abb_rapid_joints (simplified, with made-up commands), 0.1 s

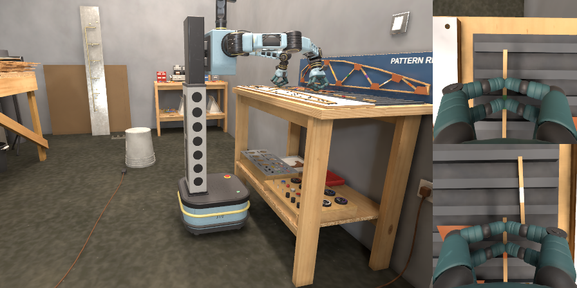R joints 93 16 -104 58 -95 94 41, 590 -188 862, 0 -34 -94, -100 0 0, 0, tips 19 -6 108, 19 6 109, -19 7 109, -19 -7 109. L joints 96 33 -105 78 -97 93 45, 552 250 862, 0 34 -94, 100 0 0, 0, tips 19 6 108, 19 -7 108, -19 -7 109, -19 7 109. Torso joints 619. Base. Camera -354 -1561 998, 23 93 -28, 97 -24 0
T_ROB_R: MoveAbsJ [93.3,16.2,-104.2,57.8,-95.4,93.6,41.4], v10, fine, tool0;
T_ROB_R: g_MoveTo 0.0;
T_ROB_R: Set_thumb [18.6,-6.1,108.4];
T_ROB_R: Set_index [18.6,6.5,108.7];
T_ROB_R: Set_middle [-18.6,6.8,108.7];
T_ROB_R: Set_ring [-18.6,-6.7,108.7];
T_ROB_L: MoveAbsJ [95.6,32.8,-105.1,78.1,-97.2,93.5,45.2], v10, fine, tool0;
T_ROB_L: g_MoveTo 0.0;
T_ROB_L: Set_thumb [18.6,6.3,108.2];
T_ROB_L: Set_index [18.6,-6.8,108.4];
T_ROB_L: Set_middle [-18.6,-6.9,108.9];
T_ROB_L: Set_ring [-18.6,6.5,108.9];
Set_torso [619.1];
Set_base [0.0,0.0,0.0];

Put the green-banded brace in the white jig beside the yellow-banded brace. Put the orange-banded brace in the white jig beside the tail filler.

T_ROB_R: MoveAbsJ [93.7,16.3,-104.1,58.1,-95.3,94.0,41.5], v20, fine, tool0;
T_ROB_R: Set_thumb [18.6,-4.0,107.6];
T_ROB_R: Set_index [18.6,3.4,107.0];
T_ROB_R: Set_middle [-18.6,3.3,106.8];
T_ROB_R: Set_ring [-18.6,-3.4,106.8];
T_ROB_L: MoveAbsJ [95.9,33.0,-105.0,78.4,-97.1,93.9,45.3], v20, fine, tool0;
T_ROB_L: Set_thumb [18.6,4.7,107.6];
T_ROB_L: Set_index [18.6,-4.3,107.0];
T_ROB_L: Set_middle [-18.6,-3.2,107.1];
T_ROB_L: Set_ring [-18.6,3.3,107.1];
Set_base [-0.1,0.0,0.0];
